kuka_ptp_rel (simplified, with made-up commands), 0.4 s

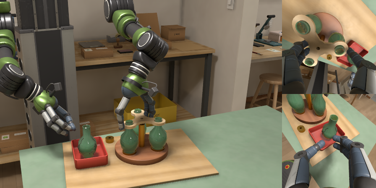R joints 8 -5 83 51 -82 5, 512 -125 97, 67 40 -62, 66 -71 26, 20, tips 0 -19 145, 12 18 147, -12 18 147. L joints -11 28 56 39 -72 103, 629 51 128, -1 1 -100, 19 -98 -1, 94, tips 0 54 145, 12 -57 147, -12 -57 146. Torso joints 841. Base. Camera 1417 -418 561, -79 49 -35, 53 85 1

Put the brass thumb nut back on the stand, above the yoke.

R: GRIP(20.1)
L: PTP_REL {A1 -0.07, A2 0.49, A3 -2.51, A4 0.45, A5 1.61, A6 -1.30}
L: GRIP(79.0)
